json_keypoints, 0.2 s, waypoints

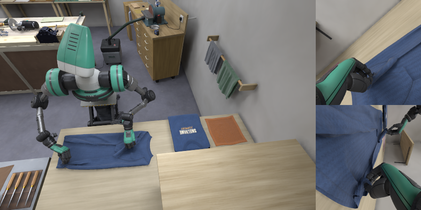R 466 -211 39, 69 -1 -72, 1 100 -1, 0, tips 17 44 122, 22 60 126, 4 59 125, -13 54 122, -28 56 110. L 416 234 80, 5 1 -100, -100 1 -5, 0, tips 18 -47 121, 22 -60 126, 4 -51 123, -13 -50 122, -28 -52 109. Base. Camera 929 358 1126, -63 10 -77, 13 99 2
{"right": {"points": [383.4, -209.3, 126.0, 466.2, -221.0, 39.4, 466.3, -200.8, 39.2], "thumb": [17.0, 44.4, 121.7], "index": [21.5, 60.1, 125.8], "middle": [3.8, 59.3, 125.0], "ring": [-12.6, 53.7, 121.9], "little": [-28.0, 55.8, 109.6]}, "left": {"points": [410.0, 233.0, 199.4, 405.8, 233.7, 79.1, 425.8, 233.4, 80.0], "thumb": [18.1, -47.2, 121.2], "index": [22.3, -60.0, 126.4], "middle": [3.9, -51.1, 123.4], "ring": [-12.8, -50.3, 121.9], "little": [-27.5, -51.9, 109.5]}, "base": [0.0, 0.0, 0.000]}

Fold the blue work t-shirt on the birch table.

{"right": {"points": [368.4, -209.0, 113.6, 454.4, -220.7, 30.0, 454.5, -200.7, 29.8], "thumb": [18.1, 63.4, 111.9], "index": [20.1, 42.6, 119.0], "middle": [4.7, 53.1, 122.4], "ring": [-12.6, 54.4, 121.8], "little": [-27.9, 56.7, 109.6]}, "left": {"points": [390.1, 234.2, 166.5, 381.6, 234.8, 46.4, 401.6, 234.5, 46.6], "thumb": [19.0, -66.2, 111.1], "index": [20.1, -40.8, 118.9], "middle": [4.6, -47.8, 121.9], "ring": [-12.8, -50.2, 121.9], "little": [-27.4, -52.8, 109.5]}, "base": [0.4, 0.0, 0.000]}
